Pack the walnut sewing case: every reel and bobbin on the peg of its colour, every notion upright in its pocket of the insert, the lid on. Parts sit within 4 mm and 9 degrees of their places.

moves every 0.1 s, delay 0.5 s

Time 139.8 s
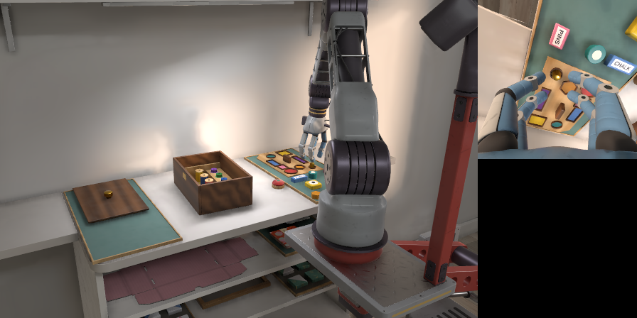C521 R568631618492599507435500424034t519475647i518525646m482525647r482474647e571503543

R502503498502505501500
R502502499501503500500
R501502500
hold
hold
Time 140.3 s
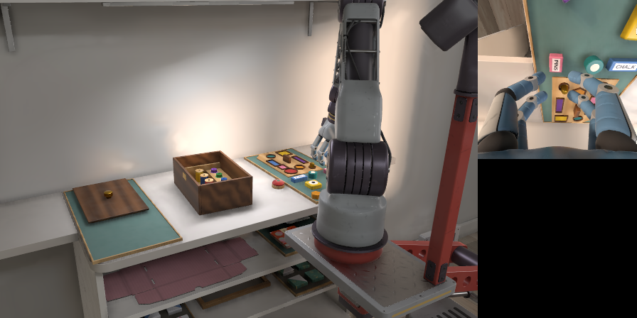C521 R577632612486597522415500448034t519475647i518525646m482525647r482475647e576499537

hold
hold
hold
R500505500
R500511501
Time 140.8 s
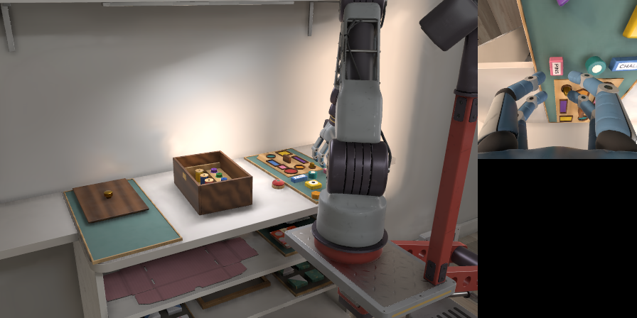C521 R577633612487596524413500451034t519475647i518525646m482525647r482475647e577499537

R500513501
R500511500
R500509500
R500507500
R500504500
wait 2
